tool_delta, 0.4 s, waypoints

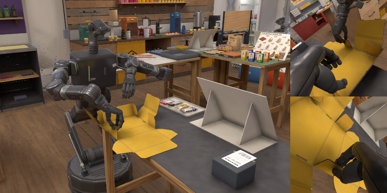R -160 583 1229, 7 99 -13, 89 0 45, 0, tips 17 39 124, 21 52 126, 4 54 125, -12 47 120, -28 49 109. L -131 505 1489, -19 95 -26, -9 25 96, 38, tips 15 -20 124, 21 -73 125, 4 -73 125, -12 -74 122, -27 -76 109. Base. Camera 643, -1 32 95, 100 2 0

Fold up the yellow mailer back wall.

R500500501500500500500t498514495i499489495m500495498r500500500l500500500 L516530519514500469501t500500500i500500500m500500500r500500500l500500500 B500500500
